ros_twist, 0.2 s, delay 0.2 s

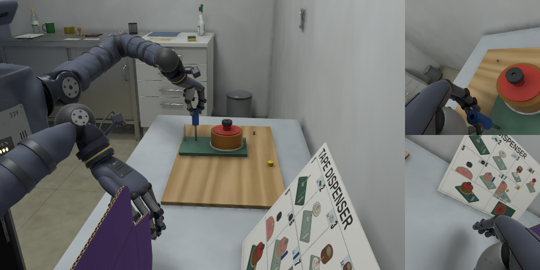R 539 -61 118, 0 0 -100, 100 0 0, 96, tips 15 -12 123, 21 106 124, 4 106 125, -13 107 122, -28 104 102. L 390 508 140, 1 3 -100, -25 -97 -3, 15, tips 15 -32 124, 24 -61 125, 7 -63 125, -10 -42 56, -22 -41 51. Base. Camera 918 -535 556, -40 83 -40, 90 43 -1

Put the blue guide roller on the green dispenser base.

right_twist: {linear: {x: 0.000, y: 0.000, z: 0.000}, angular: {x: 0.00, y: 0.00, z: 0.00}}
right_gripper: {position: 0.096}
right_thumb: {thumb_x: 0.000, thumb_y: 0.000, thumb_z: 0.000}
right_index: {index_x: 0.000, index_y: 0.000, index_z: 0.000}
right_middle: {middle_x: 0.000, middle_y: 0.000, middle_z: 0.000}
right_ring: {ring_x: 0.000, ring_y: 0.000, ring_z: 0.000}
right_little: {little_x: 0.000, little_y: 0.000, little_z: 0.000}
left_twist: {linear: {x: 0.000, y: 0.000, z: -0.023}, angular: {x: 0.00, y: 0.00, z: 0.00}}
left_gripper: {position: 0.000}
left_thumb: {thumb_x: 0.000, thumb_y: 0.000, thumb_z: 0.000}
left_index: {index_x: 0.000, index_y: 0.000, index_z: 0.000}
left_middle: {middle_x: 0.000, middle_y: 0.000, middle_z: 0.000}
left_ring: {ring_x: 0.000, ring_y: 0.000, ring_z: 0.000}
left_little: {little_x: 0.000, little_y: 0.000, little_z: 0.000}
cmd_vel: {linear: {x: 0.000, y: 0.000}, angular: {z: 0.00}}
